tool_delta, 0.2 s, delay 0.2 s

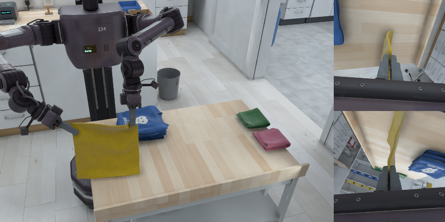R -323 701 883, 76 65 4, -37 38 85, 3. L -120 702 944, -2 96 -27, 26 -26 -93, 3. Base. Camera 1713, 1 56 83, 100 -2 0

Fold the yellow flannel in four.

R475487476500500500497 L496509465500500500497 B500500500
